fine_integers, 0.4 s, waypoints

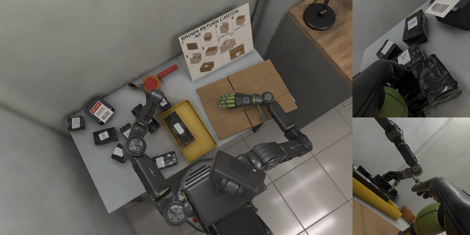R 373 -276 72, 45 70 -55, 13 56 82, 96, tips 17 -13 121, 21 106 124, 4 106 125, -13 107 122, -28 104 102. L 544 132 60, -1 0 -100, 17 -98 0, 64, tips 15 -4 125, 21 -83 125, 5 -83 125, -13 -83 122, -27 -84 109. Base. Camera 52 121 1482, 27 -9 -96, -51 -86 -6
37256,-27590,7182,4708,24549,12456,9600,1667,-1291,12082,2110,10565,12424,396,10634,12532,-1254,10670,12162,-2815,10437,10222,54390,13238,6042,31256,2737,-103,6413,1475,-387,12485,2108,-8296,12546,467,-8304,12530,-1250,-8289,12178,-2709,-8381,10927,0,0,0

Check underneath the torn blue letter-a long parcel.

37275,-27473,7142,4675,24494,12479,9600,1576,-1555,11967,2112,10562,12425,393,10631,12533,-1256,10666,12164,-2816,10434,10224,54741,13093,1849,31288,2854,-26,4956,1516,-3796,12082,2067,-6233,12243,416,-7131,12312,-1244,-7773,12073,-2725,-8353,10941,9,18,-3
